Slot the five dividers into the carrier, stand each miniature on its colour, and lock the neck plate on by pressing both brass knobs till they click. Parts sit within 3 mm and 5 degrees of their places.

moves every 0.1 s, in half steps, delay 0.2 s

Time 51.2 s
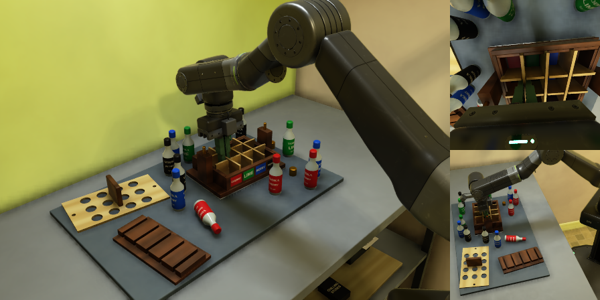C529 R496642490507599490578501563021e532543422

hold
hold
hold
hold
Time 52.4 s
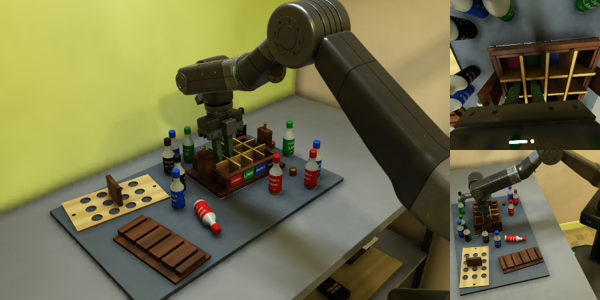C529 R496642490507599490578500563023e532543422

R500440484505502503500
R499432468507506504500
R497442442510508507500
R496464418512510511500
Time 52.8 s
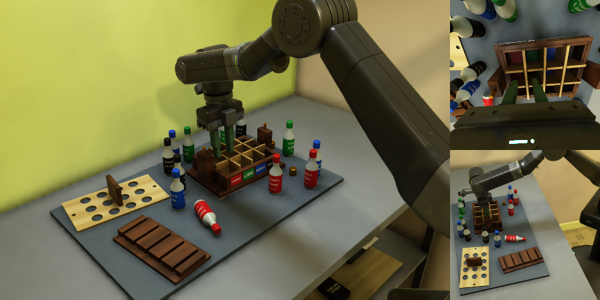C529 R496633488506600493579500562031e533538419

R496486405515512510500
R495502402515512510500
R494514404515510510500
R494520404515510510500
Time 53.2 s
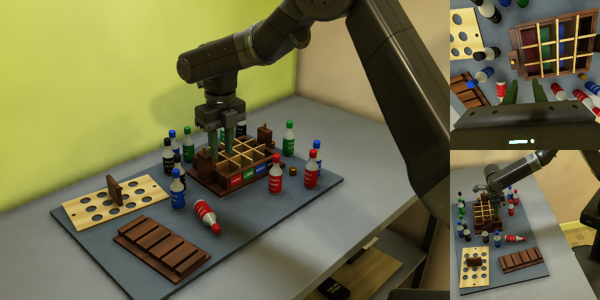C529 R494628468498600504584500555031e539518401

R495524402515512510500
R496528405516512508500
R496532410516512508500
R497536417514510508500
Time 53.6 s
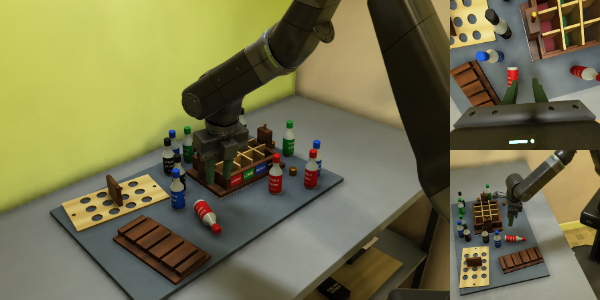C529 R493633448492598516588500547031e540510388

R499538434509506505500
R500534457
R501522480
R501510494
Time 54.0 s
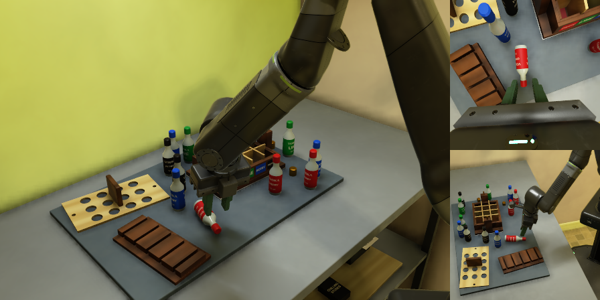C529 R492641433489597523590500543031e536510381

R501502498
hold
hold
R501512498
R501526498502502501500
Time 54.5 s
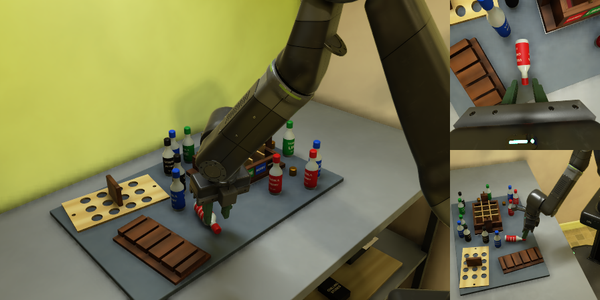C529 R492643433489597523590500543031e535510381

R501536498
R503534499500500500500
R503524499
R503510499
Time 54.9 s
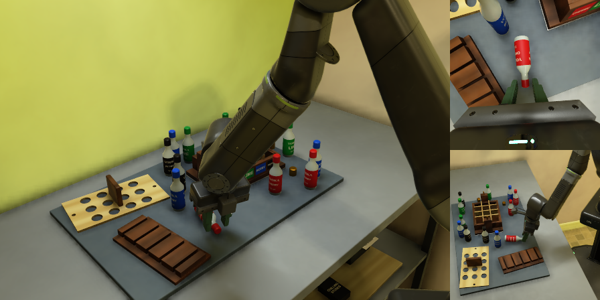C529 R492649433489597524591500542031e531514384

R504502497
hold
hold
R501498498500500500478
